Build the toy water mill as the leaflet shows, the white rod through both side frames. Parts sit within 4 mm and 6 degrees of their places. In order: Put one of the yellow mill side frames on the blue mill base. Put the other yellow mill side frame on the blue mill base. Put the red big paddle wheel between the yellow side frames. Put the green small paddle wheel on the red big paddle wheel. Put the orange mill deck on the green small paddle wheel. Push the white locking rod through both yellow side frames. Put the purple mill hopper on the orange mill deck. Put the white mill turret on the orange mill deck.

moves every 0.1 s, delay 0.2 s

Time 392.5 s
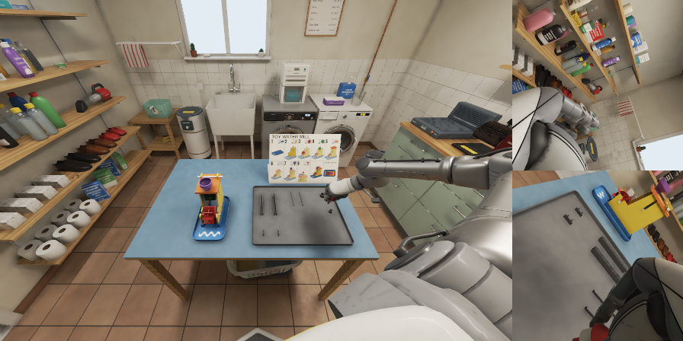C541 R589661384500595531400501500008t515532634i517565636m507547572r489545563e634556309 L372527293534484593589474463104t509510633i525388635m506387635r489387631e385495161 E474541

R448478502e490491515
R448479502t500508498m500501498r500501499
R447479502
R447479502
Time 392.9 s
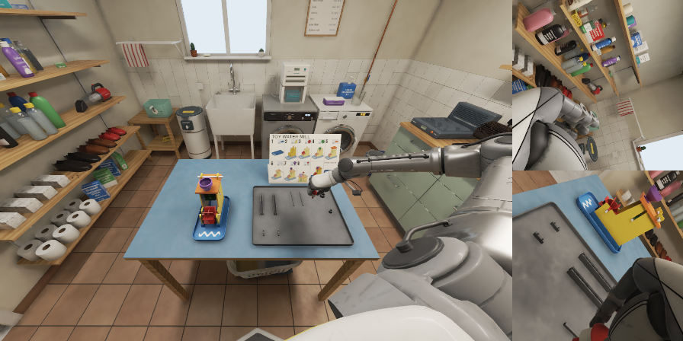C541 R570653385501595531400501500008t516532634i517565636m507547569r489545561e631550314 L373527293534484593589474463104t509510633i525388635m506387635r489387631e385495160 E474541

R448478502
R448479502
R449479503
R449479503
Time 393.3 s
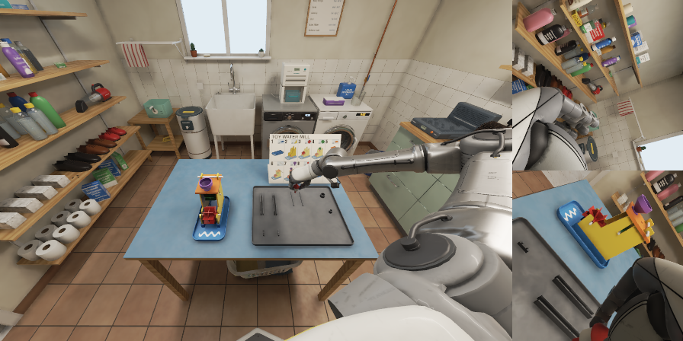C541 R545643386501595531400501500009t516532634i517565636m507548568r489546561e627552320 L373527293534484593589474463104t509510633i525388635m506387635r489387631e385495161 E474541

R448479503
R448479502500500501500
R448478502
R449479502
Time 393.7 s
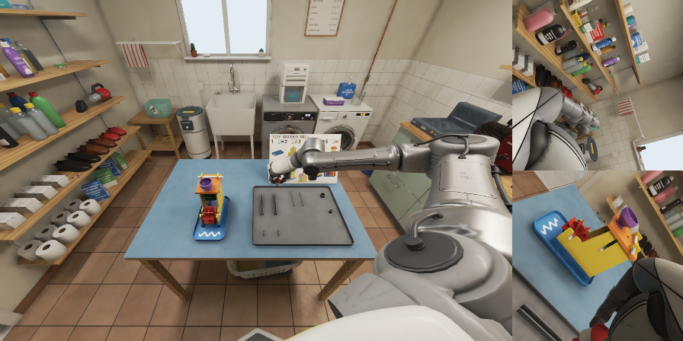C541 R523635388500595531400501500009t516532634i517565636m507548568r489546561e619560328 L373527293534484593589474463104t509510633i525388635m506387635r489387631e385495160 E474541

R449479502
R449479503
R448479503t500508498
R448480502t500508498
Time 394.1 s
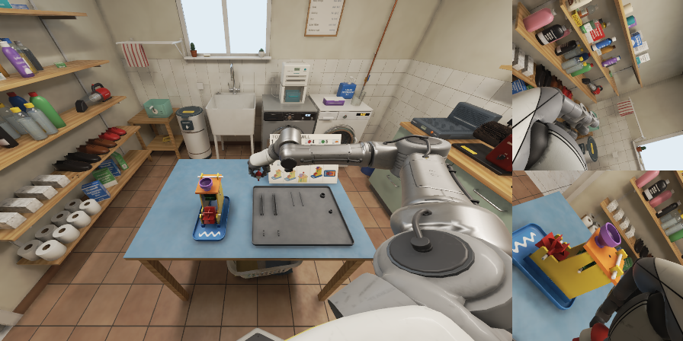C541 R501626390500595530400500500009t516532634i517565636m507548568r489546561e607566338 L373527293534484593589474463104t509510633i525388635m506387635r489387631e386495160 E474541

R448481502t500508498
R447486501t500508498 L501499498
R446491500t500508498e450506517
R446497500t500508498e448507514
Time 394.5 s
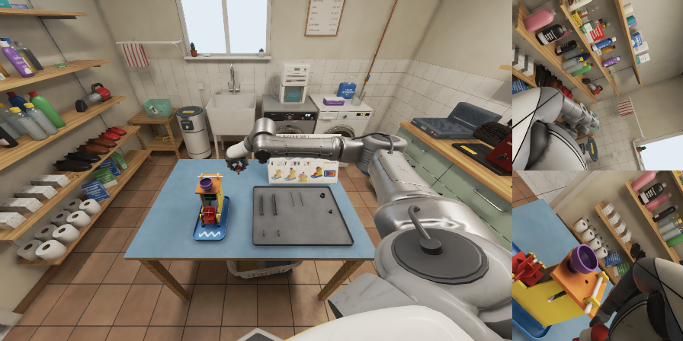C541 R481619391500595530400500500009t516532634i517565636m507548568r489546561e589570348 L373527292534484593589474463104t509510633i525388635m506387635r489387631e386495160 E474541

R447502500t500508498e449508510
R451509499t500508498
R460516499t500508498
R478520499t500508498
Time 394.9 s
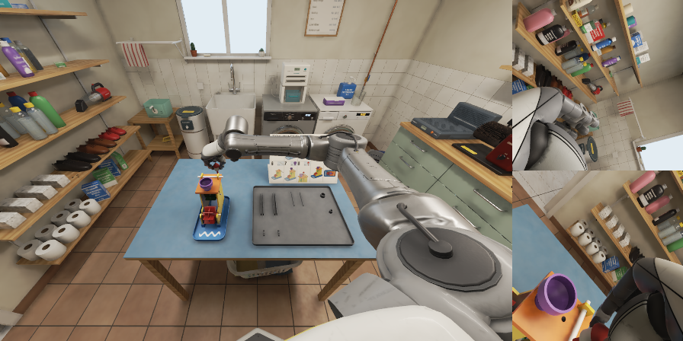C541 R455618391500595530400500500009t516532634i517565636m507548568r489546561e567572354 L373527292534484593589474463104t509510633i525388635m506387635r489387631e386495160 E474541

R494520499t500507498
R503514499t500507498
Rt500508498
Rt500508498
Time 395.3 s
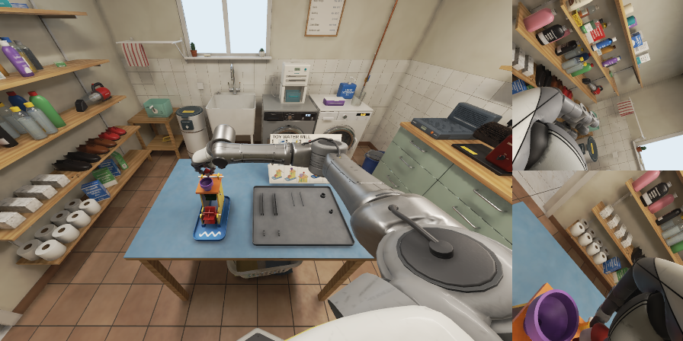C541 R447627391500595530400500500009t516532634i517565636m507548568r489546561e557577354 L373527292534484593589474463104t509510633i525388635m506387635r489387631e387495160 E474541

Rt500508498
Rt500508498
Rt500508498
R503499500t500508498
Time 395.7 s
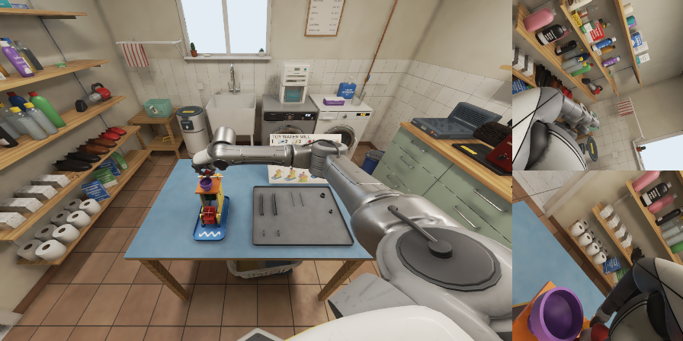C541 R447627391500595531400500500009t516532634i517565636m507548568r489546561e556579354 L373527292534484593589474463104t509510633i525388635m506387635r489387631e386495160 E474541

Rt500508498
R503499500t500508498
Rt500508498
Rt500508498
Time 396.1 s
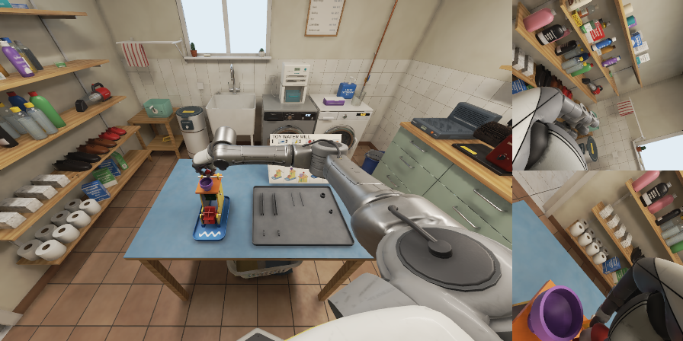C541 R447627391500595531400500500009t516532634i517565636m507548568r489546561e557578354 L373527292534484593589474463104t509510633i525388635m506387635r489387631e386495160 E474541

Rt500508498
R501502499t500508498
R500508499501500501500t500508498
R500512499t500508498
R501510499t500508498
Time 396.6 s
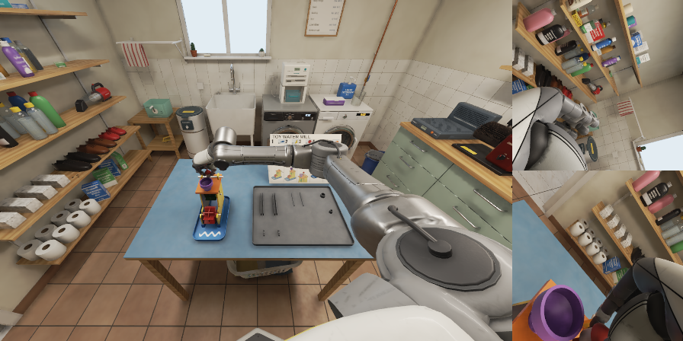C541 R447628391500595531400500500009t516532634i517565636m507548568r489546561e557579353 L373527292534484593589474463104t509510633i525388635m506387635r489387631e387495160 E474541

R501506499t500508498
R501505499t500508498
R502504499t500508498
Rt500508498
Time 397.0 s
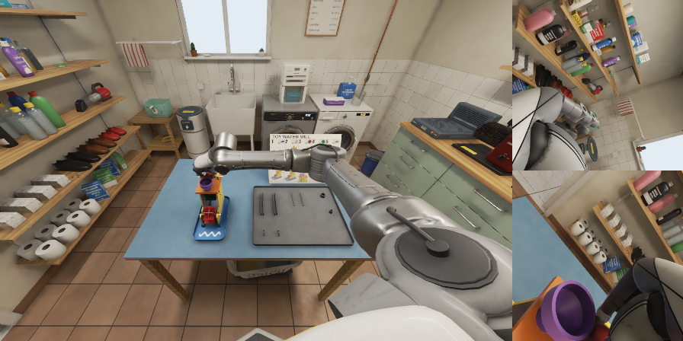C541 R447632391499595531400499500009t516532634i517565636m507548568r489546561e557582353 L373527292534484593589474463104t509510633i525388635m506387635r489387631e386495160 E474541

Rt500508498
Rt500508498
Rt500508498
R501502499t500508498
R502506499t500507498
R502508500t500507498
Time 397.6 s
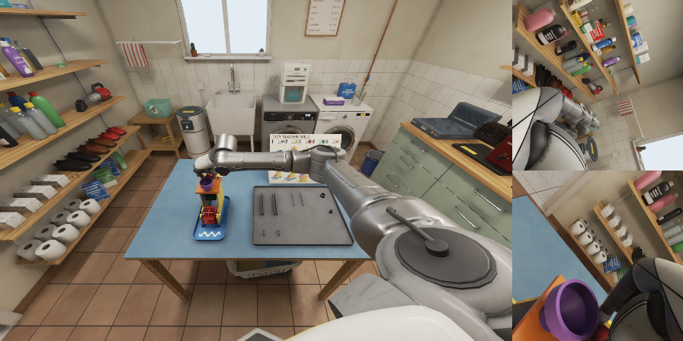C541 R447633391499595531400499500009t516532634i517565636m507548568r489546561e557582352 L373527292534484593589474463104t509510633i525388635m506387635r489387631e387495160 E474541

R502507500t500507498
R501504499t500508498
R501501499t500508498
Rt500508498
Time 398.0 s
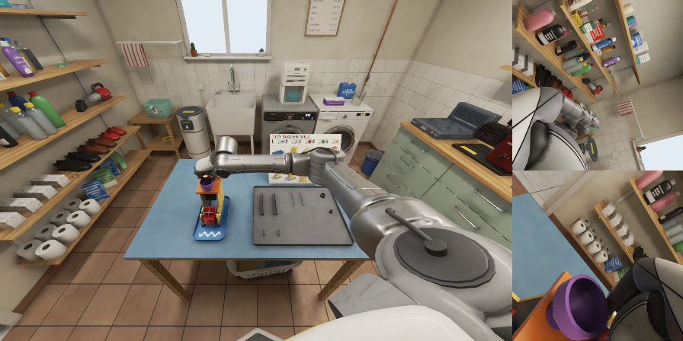C541 R447637391499595531400499500009t516532633i517565636m507548568r489546561e556584352 L373527292534484593589474463104t509510633i525388635m506387635r489387631e386495160 E474541

Rt500507498
Rt500507498
Rt500504500i501496499
Rt500501500i500501500
Rt500499500
hold
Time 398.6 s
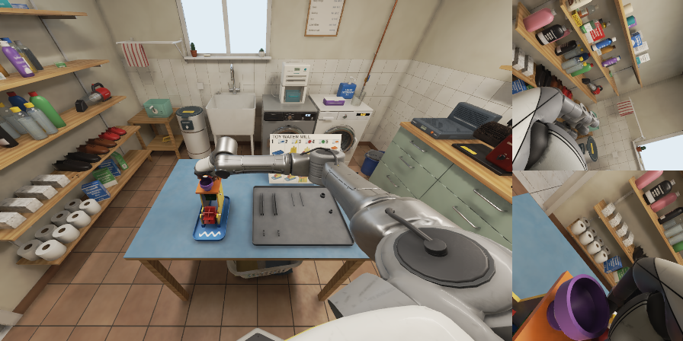C541 R447637391499595531400499500009t515531634i517565636m507548568r489546561e556584352 L373527292534484593589474463104t509510633i525388635m506387635r489387631e386495160 E474541

Rt500499500i500501500
Rt500499500i500502500
Rt499495500i499506500m500500501r500500501
Rt498492500i499513500m500499505r500498505
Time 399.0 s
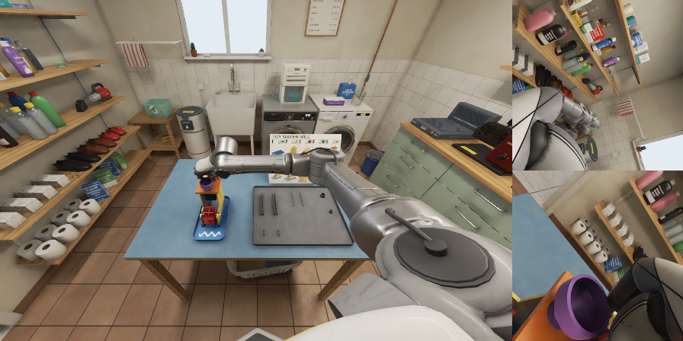C541 R447637391499595531400499500011t515530634i517566636m507548568r489546561e556584352 L373527292534484593589474463104t509510633i525388635m506387635r489387631e386495160 E474541

Rt498491500i499516499m500499504r500497507
Rt499495500i500514499m500499508r500498507
Rt500499500i500506499m500500507r500500505
Ri500498500m500500506r500500503
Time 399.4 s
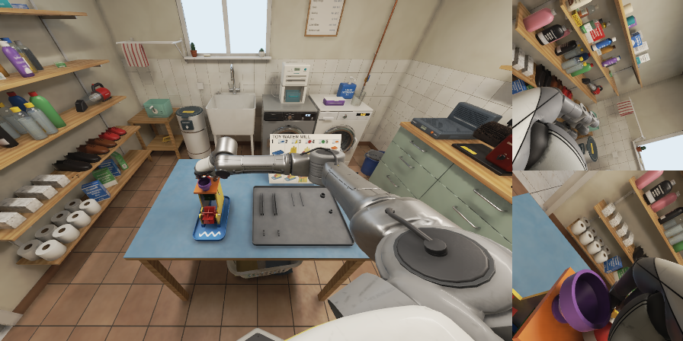C541 R447637391499595531400499500021t514524634i516575635m507547571r489545564e556584352 L373527292534484593589474463104t509510633i525388635m506387635r489387631e386495160 E474541

Ri500495501r500500502
hold
hold
Ri500499500
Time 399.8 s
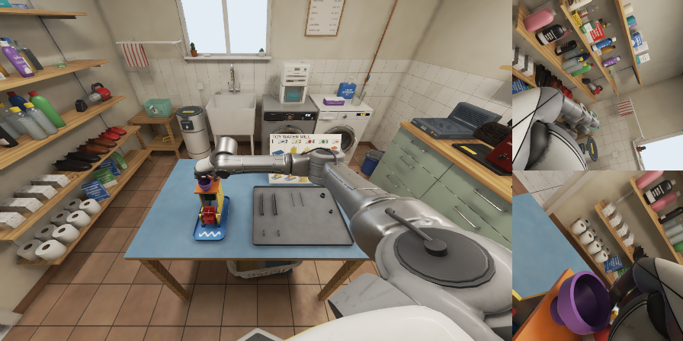C541 R447637391499595531400499500027t514521634i516583635m507547579r489544570e556584352 L373527292534484593589474463104t509510633i525388635m506387635r489387631e386495160 E474541

hold
R502494498i500499500
R502485497
R501476495
R501469492
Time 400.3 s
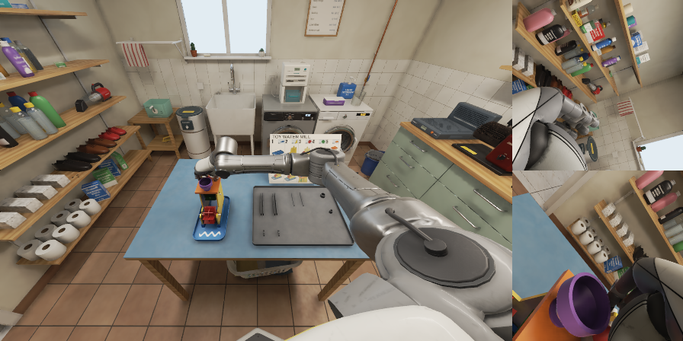C541 R447636391499595531400499500026t514522634i516580635m507547580r489543571e557584352 L373527292534484593589474463104t509510633i525388635m506387635r489387631e387495160 E474541

R505465488
R511464484
R518467478501500500500
R526472471502500499500e527486500
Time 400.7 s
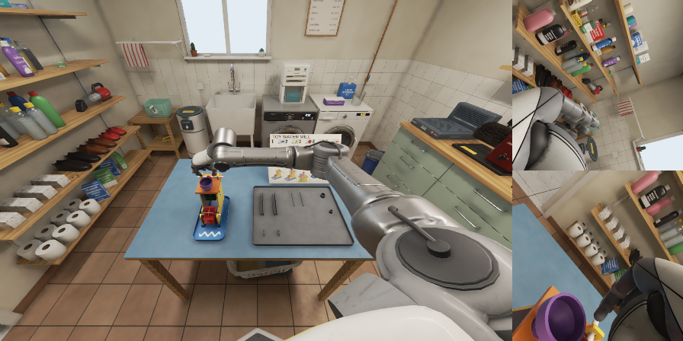C541 R447624388499595532400499500025t514522634i516580635m507547580r489543571e559579353 L373527292534484593589474463104t509510633i525388635m506387635r489387631e387495160 E474541

R531477467502500499500e530488498
R533478466e529487497
R532478466501500499500
R531478467502500499500
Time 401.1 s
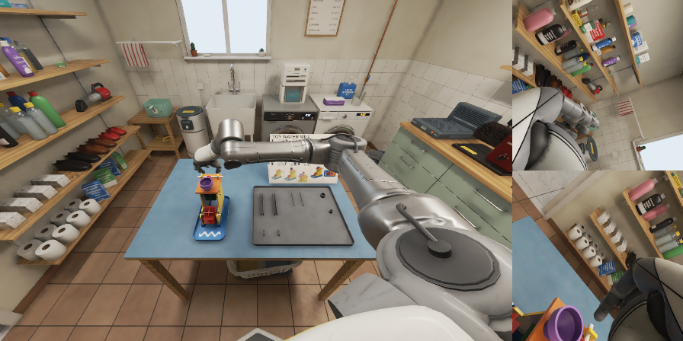C541 R457612377499594535400499500025t514522634i516579635m507547580r489543571e569573353 L373527292534484593589474463104t509510633i525388635m506387635r489387631e386495160 E474541

R527482472
R521486478500500499500
R514491486
hold
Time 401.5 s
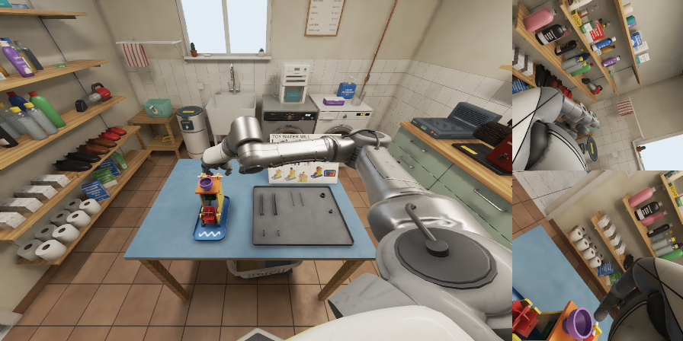C541 R469603364499593537400499500025t514522634i516579635m507547580r489543571e581568351 L373527292534484593589474463104t509510633i525388635m506387635r489387631e386495160 E474541

hold
hold
hold
hold
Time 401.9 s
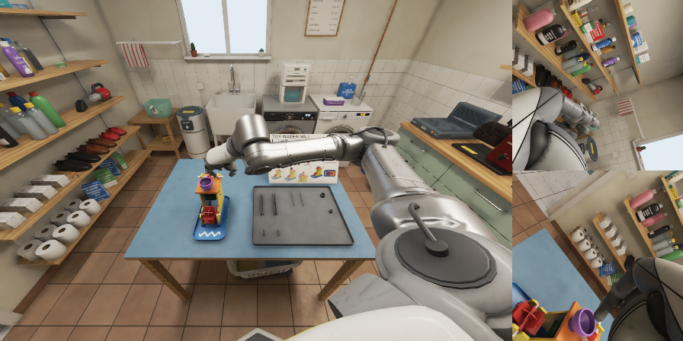C541 R472601361500593537400500500025t514522634i516579635m507547580r489543571e584566351 L373527293534484593589474463104t509510633i525388635m506387635r489387631e386495160 E474541

hold
hold
hold
hold
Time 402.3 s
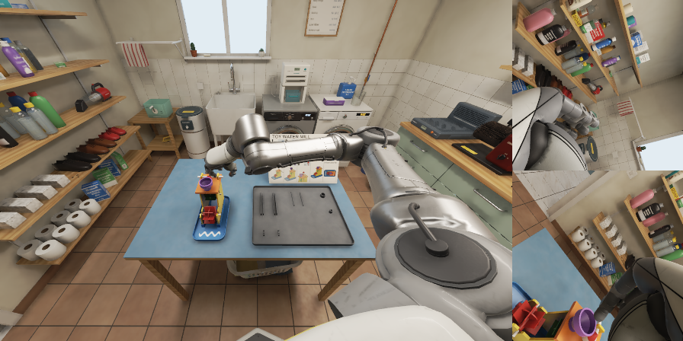C541 R472601361500593537400500500025t514522634i516579635m507547580r489543571e584566351 L373527292534484593589474463104t509510633i525388635m506387635r489387631e386495160 E474541

hold
hold
hold
hold
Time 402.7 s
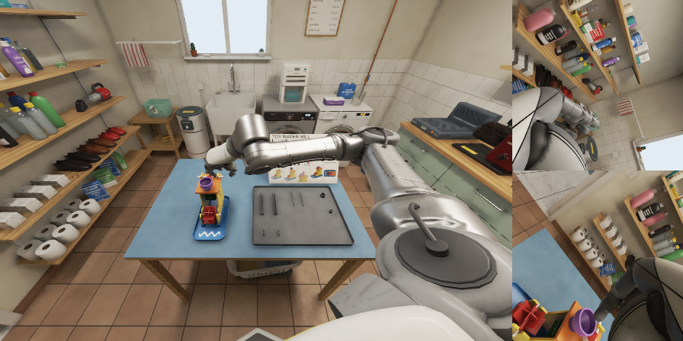C541 R472601361500593537400500500025t514522634i516579635m507547580r489543571e584566351 L373527292534484593589474463104t509510633i525388635m506387635r489387631e386495160 E474541

done
